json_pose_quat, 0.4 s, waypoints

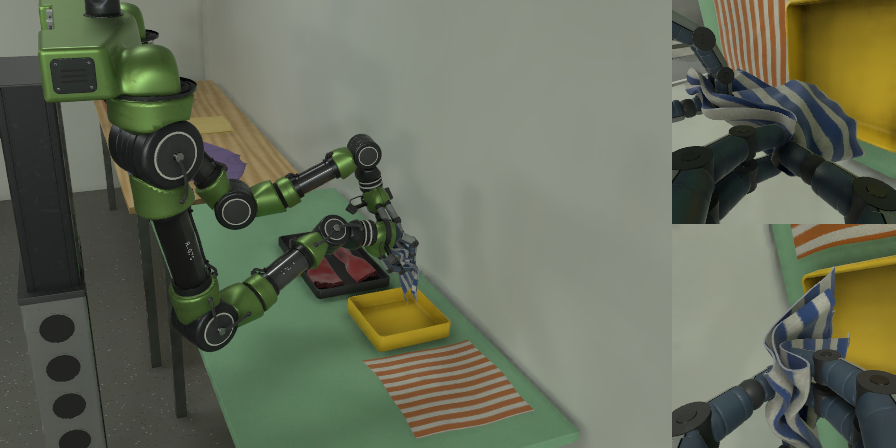R 667 -38 212, 71 10 -70, -71 12 -70, 0, tips 0 -6 142, 12 9 145, -12 8 145. L 678 67 217, 20 -67 -71, 13 74 -66, 0, tips 0 4 143, 12 -8 145, -12 -7 146. Base. Camera -41 -1378 1014, 33 84 -43, 94 -35 3
{"right": {"position": [0.667, -0.038, 0.212], "rotation": [0.319, -0.626, 0.677, -0.219], "gripper": 0.000, "thumb": [0.000, -0.006, 0.142], "index": [0.012, 0.009, 0.145], "middle": [-0.012, 0.008, 0.145]}, "left": {"position": [0.678, 0.067, 0.217], "rotation": [0.119, 0.023, 0.925, -0.359], "gripper": 0.000, "thumb": [0.000, 0.004, 0.143], "index": [0.012, -0.008, 0.145], "middle": [-0.012, -0.007, 0.146]}, "base": [0.000, 0.000, 0.000]}

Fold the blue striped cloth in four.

{"right": {"position": [0.668, -0.038, 0.217], "rotation": [0.316, -0.665, 0.650, -0.190], "thumb": [0.000, 0.002, 0.138], "index": [0.012, 0.000, 0.142], "middle": [-0.012, 0.000, 0.142]}, "left": {"position": [0.680, 0.067, 0.216], "rotation": [0.115, 0.023, 0.924, -0.364], "thumb": [0.000, -0.005, 0.138], "index": [0.012, -0.001, 0.142], "middle": [-0.012, 0.002, 0.141]}}
